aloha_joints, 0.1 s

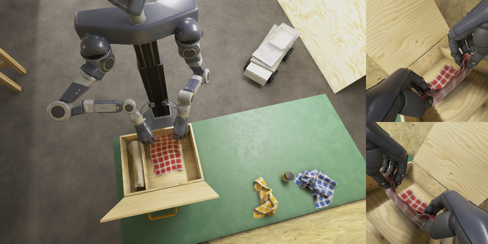R joints 45 73 -118 123 13 -62 92, 408 -56 1005, 11 17 -98, 96 23 15, 0, tips 16 43 123, 20 58 126, 4 57 125, -13 50 121, -28 52 109. L joints 83 16 -107 123 11 -71 18, 413 71 1007, 11 -17 -98, -95 28 -15, 0, tips 17 -44 122, 22 -58 126, 5 -57 125, -12 -52 122, -28 -53 109. Torso joints 705. Base. Camera 776 42 2060, -38 7 -92, 20 98 0
[1.442, 0.280, -1.868, 2.142, 0.195, -1.235, 0.320, 0.00, 0.017, -0.044, 0.122, 0.022, -0.058, 0.126, 0.005, -0.057, 0.125, -0.012, -0.052, 0.122, -0.028, -0.053, 0.109, 0.779, 1.277, -2.062, 2.143, 0.227, -1.081, 1.604, 0.00, 0.016, 0.043, 0.123, 0.020, 0.058, 0.126, 0.004, 0.057, 0.125, -0.013, 0.050, 0.121, -0.028, 0.052, 0.109, 0.705, 0.000, 0.000, 0.000]

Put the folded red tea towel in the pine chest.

[1.548, 0.378, -2.059, 2.161, 0.178, -1.180, 0.434, 0.00, 0.018, -0.058, 0.116, 0.021, -0.046, 0.121, 0.005, -0.051, 0.123, -0.012, -0.052, 0.122, -0.028, -0.053, 0.109, 0.794, 1.233, -2.123, 2.160, 0.158, -1.098, 1.634, 0.00, 0.017, 0.059, 0.116, 0.020, 0.044, 0.121, 0.004, 0.051, 0.123, -0.013, 0.051, 0.121, -0.028, 0.052, 0.109, 0.704, 0.000, 0.000, 0.000]
